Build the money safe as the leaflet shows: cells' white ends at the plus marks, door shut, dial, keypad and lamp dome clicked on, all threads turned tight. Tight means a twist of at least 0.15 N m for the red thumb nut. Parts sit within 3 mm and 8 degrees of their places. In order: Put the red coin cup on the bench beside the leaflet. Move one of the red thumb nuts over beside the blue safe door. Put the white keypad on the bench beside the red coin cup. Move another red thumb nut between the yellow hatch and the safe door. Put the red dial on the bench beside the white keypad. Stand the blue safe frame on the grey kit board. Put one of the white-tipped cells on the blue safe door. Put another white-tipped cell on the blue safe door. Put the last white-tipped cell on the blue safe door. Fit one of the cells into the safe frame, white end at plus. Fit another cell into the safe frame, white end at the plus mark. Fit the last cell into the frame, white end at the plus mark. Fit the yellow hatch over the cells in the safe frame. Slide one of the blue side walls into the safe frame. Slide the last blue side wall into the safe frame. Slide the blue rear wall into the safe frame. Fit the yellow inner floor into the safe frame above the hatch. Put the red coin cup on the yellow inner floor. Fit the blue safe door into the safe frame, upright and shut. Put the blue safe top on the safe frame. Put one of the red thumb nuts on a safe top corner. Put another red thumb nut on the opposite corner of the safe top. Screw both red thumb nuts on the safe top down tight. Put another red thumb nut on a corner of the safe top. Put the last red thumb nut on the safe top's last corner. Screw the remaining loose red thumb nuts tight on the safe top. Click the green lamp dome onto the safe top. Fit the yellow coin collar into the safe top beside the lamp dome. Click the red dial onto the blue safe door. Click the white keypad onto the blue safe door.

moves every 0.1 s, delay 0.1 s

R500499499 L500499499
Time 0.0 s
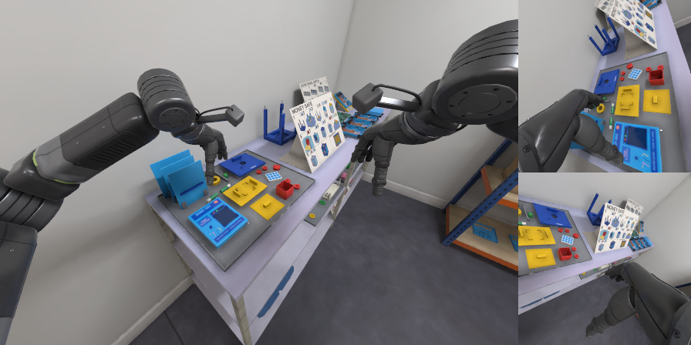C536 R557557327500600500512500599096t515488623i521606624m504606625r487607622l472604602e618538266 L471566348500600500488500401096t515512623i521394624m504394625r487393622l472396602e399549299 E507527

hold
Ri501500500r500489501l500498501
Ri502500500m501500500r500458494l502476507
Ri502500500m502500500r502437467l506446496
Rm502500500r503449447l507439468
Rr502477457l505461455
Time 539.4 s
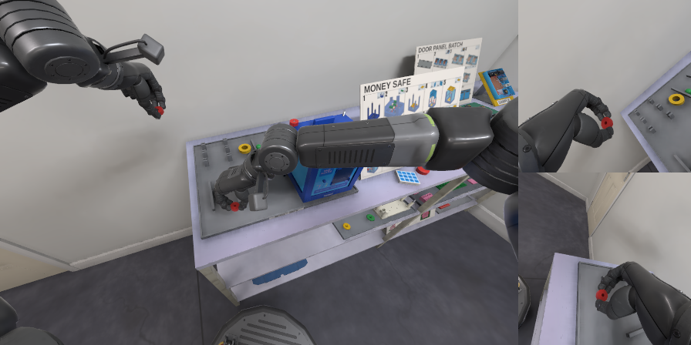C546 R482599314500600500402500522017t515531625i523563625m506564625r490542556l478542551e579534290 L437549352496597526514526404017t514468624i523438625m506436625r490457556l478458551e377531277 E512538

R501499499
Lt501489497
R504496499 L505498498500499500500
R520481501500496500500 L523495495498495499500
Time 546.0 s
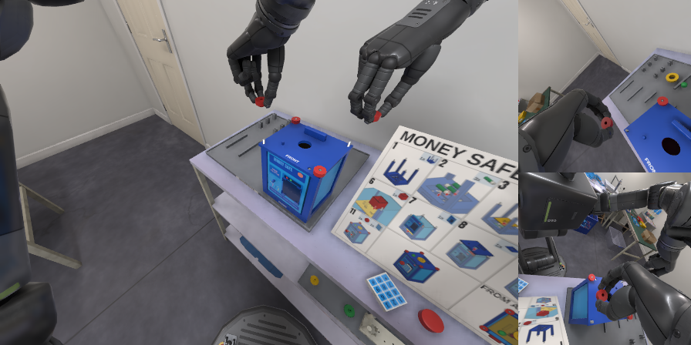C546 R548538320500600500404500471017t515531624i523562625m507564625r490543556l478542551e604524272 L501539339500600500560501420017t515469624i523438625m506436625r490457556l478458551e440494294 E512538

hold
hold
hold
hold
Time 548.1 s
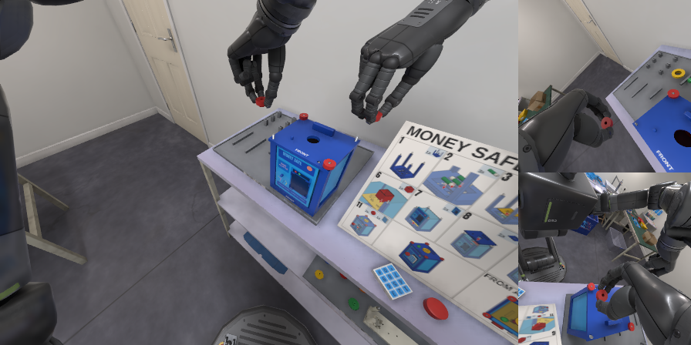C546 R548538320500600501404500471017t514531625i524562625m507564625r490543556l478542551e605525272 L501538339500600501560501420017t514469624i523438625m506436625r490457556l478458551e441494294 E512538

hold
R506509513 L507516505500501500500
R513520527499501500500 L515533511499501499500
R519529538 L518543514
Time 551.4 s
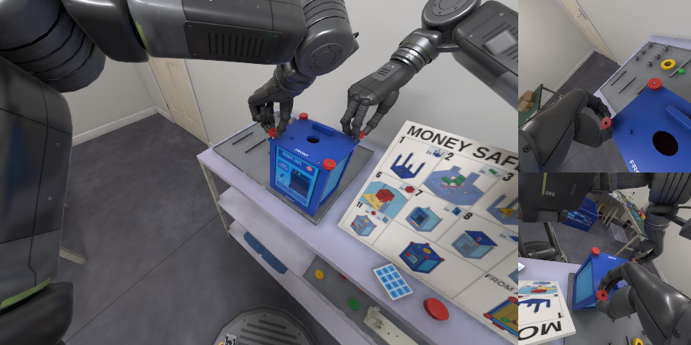C546 R558560338501600495404499473017t514531625i524562625m506563625r490543556l478542551e599535280 L508561344501600498558498419017t514469624i523438625m507436625r490457556l478458551e446503302 E512538

R499502498501504499500 L499502499500504501500
R499501499501524499500 L499501498500525500500
R499499498501547499500e539497467 L499500498500547499500e454506502
R499499498501561500500 L498500497501560499500
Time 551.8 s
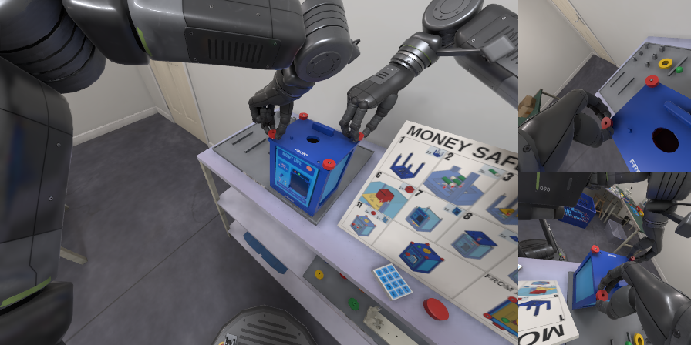C546 R558562338502600496401501484017t514531625i524561625m506563625r490543556l478542551e602535278 L508562344499600499549499413017t515469624i523438625m507436625r490457556l478458551e444503302 E512538

R499499498501564500500 L498499497501563499500e440521503
R498499499501560500500t503513496 L498500498501560499500
R498499498501555500500e514474469 L498500498501556499500
R498499498501553500500 L498500498501553499500e466532505
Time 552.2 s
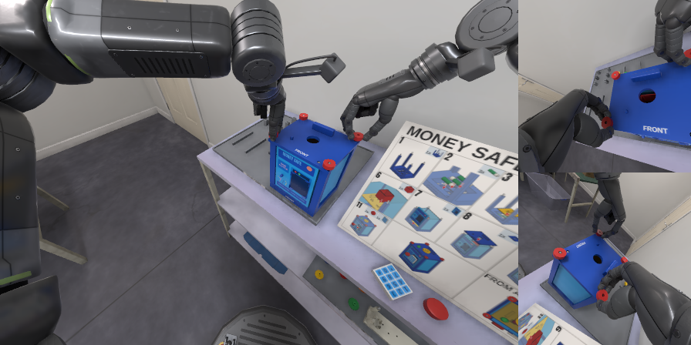C546 R558562338500600496420503560017t513531625i524561625m506564625r490543556l478542551e616532263 L508562344499600500471500404017t516468624i523437625m507436625r490457556l478458551e422511303 E512538

R498499498501552500500 L498499498500552499500
R498499499501553499500 L498499499500552498500
R498500499501553499500 L498500500500552498500
R498499499501552499500e473470511 L498500500500552499500
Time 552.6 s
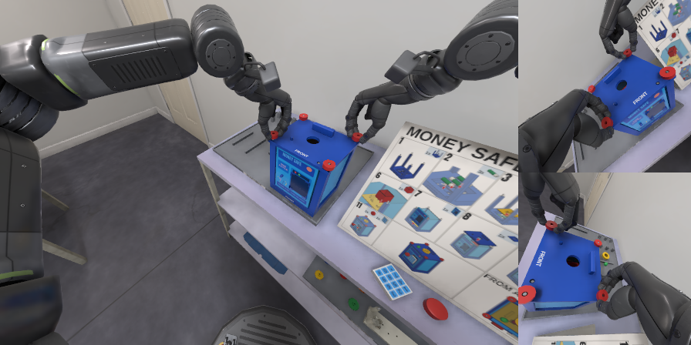C546 R557562338498600498488502599016t513532624i524561625m506564625r490543556l478542551e614517257 L507563344501600501411501454017t516468624i523438625m507436625r490457556l478458551e412527308 E512538

R498499499501554499500 L498500499501554499500
R498500500500558498500t504512496e455471524 L498500500501559499500
R498500500500563498500 L498500500501563499500
R499500500500565498500e440478530 L499500501501565499500m499509496
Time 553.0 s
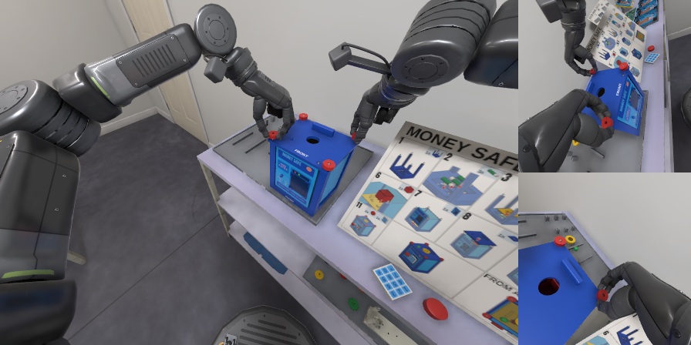C546 R557562338498600500549501587016t513532624i524562625m506564625r490543556l478542551e604509262 L507563344502600501401502516016t516468624i523437625m507436625r490457556l478458551e418535313 E512538

R498499499500556498500t502508498i499497499m500495499 L499499500500556499500t500493498i500502499m499506498
R498498499500534498500t500501500i500499500m500499500 L499499499500534500500t500499500i500501500m500501500
Rt499499500i500501500m500501500 Lt500501500i500499500m501499500
Rt500498500i500501500m500501500 Lt500501500i500498500m501498500
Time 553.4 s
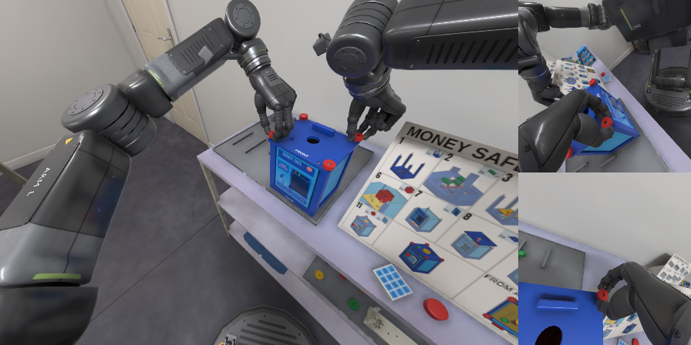C546 R557562338500600502594499534018t514531624i524562625m506565626r490543556l478542551e586503271 L507563344504600498436504577017t516469624i524437625m506436625r490457556l478458551e438538317 E512538

Rt500498500i500502500m500502500 Lt500502500i500497500m500498500
Rt500497500i500502500m500502500 L499499499t500502500i500497500m500497500
Ri500502499m500502499 Lt500502500
Ri500502499 Lt500502500m500499500r500501501l500501501
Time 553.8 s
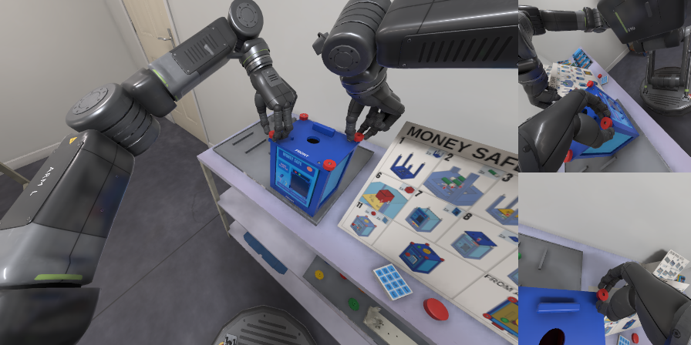C546 R557562338501600501595499532023t513529624i524565626m506568626r490543556l478542551e585503271 L506563344503600499438503578022t516471625i523434625m507433625r490457556l478458551e439538317 E512538

R500499499500491500500i500501500 L500498499500491500500t499502500i500499500m499501500r500501502l500500503
R502498499498469500500t501499500r500500501l500500501e523500485 L502498499500468502500r500502506l500501504e470497496
R502497498497448500500m500498500r500499502l501498503 L502497499499447503500r500501504l501503504
R501496498498436500500t501499500r500498506l501498505e551513472 L501497498499436502500l501502505e443489486
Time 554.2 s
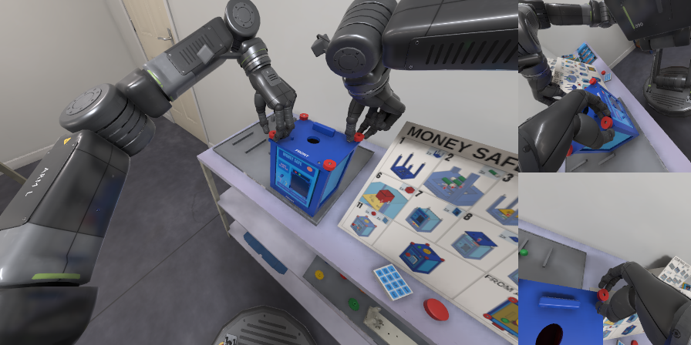C546 R557562338500600500589500546026t513527624i524567625m506569625r490543556l478542551e589503269 L507563344502600499426502567025t515473625i523433625m506432625r490458559l478459554e435537316 E512538

R500497498499436500500t501499500r500499504l500499503e551522474 L501498498499436500500r500500502l501501503
R501499499500441501500i499501500l500500502 L501499499500441499500
R501500499500444501500r500500502l500500502 L501499499500445499500r500500502l500500502e475469480
R501500500500446501500 L500499499500447499500r500500502
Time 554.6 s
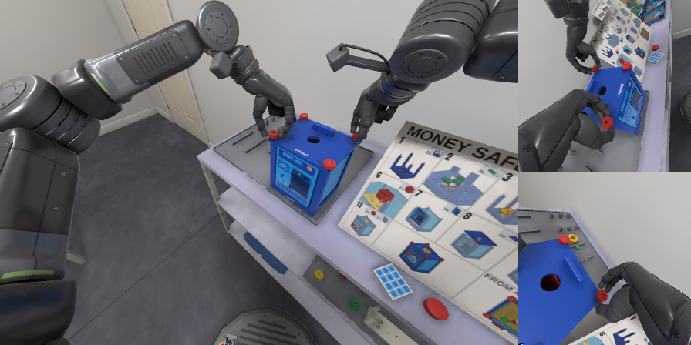C546 R557561338502600498526502597026t514526624i524567625m506567625r490541561l478540555e607510260 L507562344500600499400500491026t515473625i523433625m506433625r490459562l479461558e416532311 E512538

R501499499500448501500r500500502 L500498499500448500500r500500502
R500498499500448502500r500500502l500500502e516540506 L500498499500447500500r500500502e511463487
R500498500500447502500r500500502 L500498499500446500500
R501500500499445502500r500500502 L500499499499445500500r500501501e533464492
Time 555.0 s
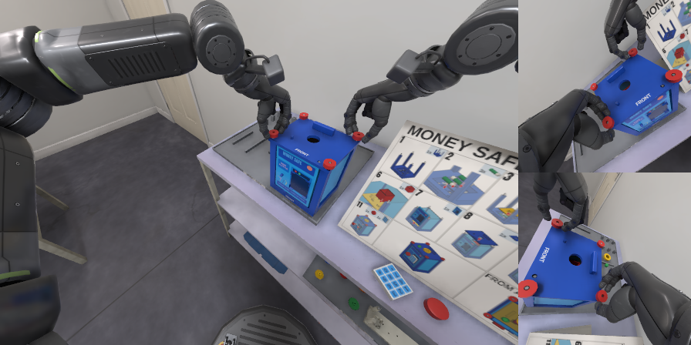C546 R557561338502600498456503590027t515526624i523568625m506567625r490541564l478540558e617523257 L507562344501600499430500428026t515473625i523433625m506433625r490459565l478461560e414517304 E512538

R501499500499442501500l501500501 L500499499499442500500r500501501
R499499499500440501500r500499501 L500499499499439501500e554471495
R499500499500437501500 L499500499499437501500
R499501499500437501500 L499500499499437502500e564485496
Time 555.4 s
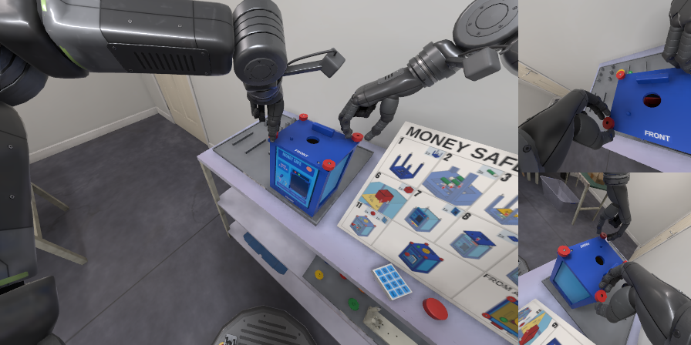C546 R557561338502600498406502535027t515526624i523568625m506567625r490541566l479540559e613534268 L507562344502600498500498400026t515473625i523433625m506433625r490460566l478461560e428505302 E512538

R498500499500454501500 L500500499500454502500
R497499499500477500500 L500499498500477501500
hold
hold
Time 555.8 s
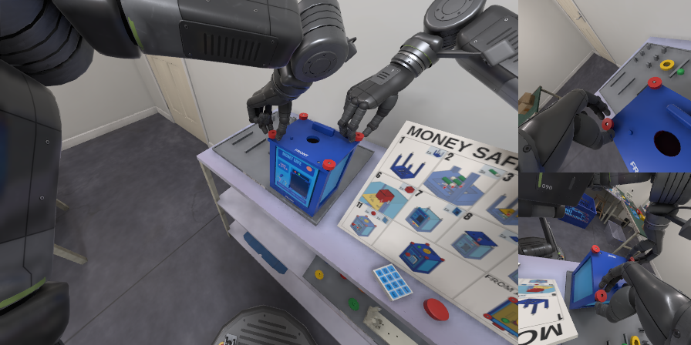C546 R557562338500600499404500474027t515526624i523568625m506567625r490540566l479540559e601536279 L507562344501600500558499418026t515474625i523433625m506433625r490460566l478461560e446501300 E512538

hold
R500499499500501499500t500504500i500496500m500497500 Lt500495500i500504500m500505500
Ri500495500m500496500 L500499499500501500500t500494500i500505500
R499499499500501499500t500505500i500495500 Li500505500
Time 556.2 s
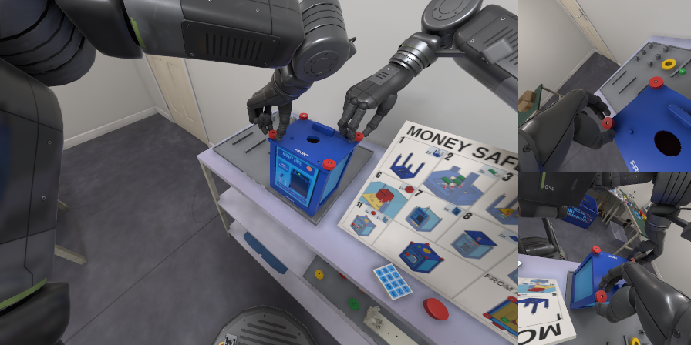C546 R557562338501600499404501474024t515527624i523566625m506566625r490540566l479540559e601536279 L507562344501600499558498419022t515472625i524435625m506435625r490460566l478461560e446501300 E512538

R498499499500505499500t501503499i500499499m500499500 L499498498500505500500t501491497i500502499m500503498r500500499l501500499
R498499499500525499500t502516495i499494498m500494498r500500498l500500499 L498499499500525500500t502483494i499506497m500507496r500500497l501500497
R499499499501546499500t504531487i498487495m500488494r500500497l500500497e536496469 L498499499500546499500t502481493i499507497m500508496e455507503
R499498498502559500500t505538482i498483493m499484492 L498498499501559499500t502479492i499509497m499510496r500500497l501500497
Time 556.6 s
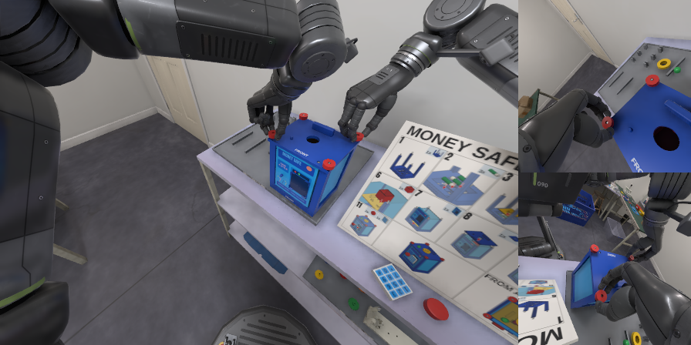C546 R557562338502600498401502485019t514529624i523563625m506563624r490540566l479540559e603536277 L507562344501600499548498412017t515469624i524437625m506437625r490460565l479461558e443501300 E512538

R498498498502562500500i497482493r500500497l501501497 L498498499501562499500t503469486i498514495m499515493r500500497l501500498
R497497499502560500500i497481492m499484492r500500497e522480465 L498498499501560499500t503466484i497516494m499517492r500500497l500500498e448530506
R497497500502555500500t507533485i497482494m500485493l501501498 L499498500501556498500i497517494m499518492r500500497l500500498
R498497500502553500500t506531486i498484494m500487494r500500497l500500498e502469480 L499498500501554498500t502468485r500500497l500500498e468532506
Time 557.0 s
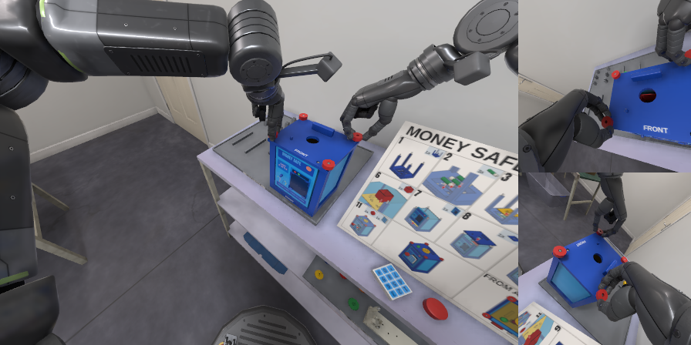C546 R557562338502600498420503560014t513532623i523562624m505562624r490540562l479540556e616531263 L507563344500600498471498404015t516467623i524437624m506437625r490460561l479461555e422509302 E512538

R498498500502552500500t506527489i497487496m500488495l500500498 L499498500501553498500t502470487i498516495m500516493l500499498
R498498499501552499500t506523492i498490497m500491497r500501497l500500498 L499498500501552498500t501472488i499513495m501513494r500499498l500499498
R498498500501553499500t506519494i498492497m501493497l500501498 L499498500500552499500t500476491i499511496m501511495
R499498500501553499500t506515495i499492497m501494497r500501498l500501498e471468512 L499498499500553499500t500480493i499508497m501509496l500499499
